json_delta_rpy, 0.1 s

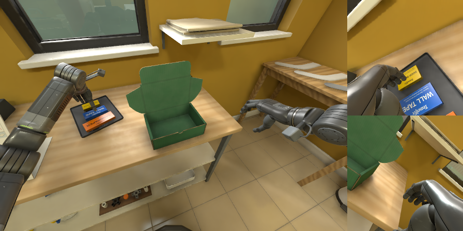R 502 -293 920, 34 14 -93, 86 35 37, 66, tips 15 6 124, 21 87 125, 4 88 125, -13 88 122, -28 90 109. L 665 418 868, 0 0 -100, -75 -67 0, 83, tips 15 2 124, 21 -96 125, 4 -96 125, -13 -97 122, -28 -97 106. Base. Head 0 35. Camera 159 0 1275, 72 0 -69, 0 -100 0

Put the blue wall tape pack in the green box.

{"left": {"position": {"x": 0.0, "y": 0.0, "z": -1.8}, "grip": 0.74, "thumb": {"thumb_x": 0.1, "thumb_y": 6.0, "thumb_z": 1.1}, "index": {"index_x": 0.0, "index_y": -7.9, "index_z": 1.1}, "middle": {"middle_x": 0.0, "middle_y": -9.3, "middle_z": 0.0}, "ring": {"ring_x": -0.8, "ring_y": -3.2, "ring_z": 0.0}, "little": {"little_x": 0.0, "little_y": -4.2, "little_z": -0.6}}}
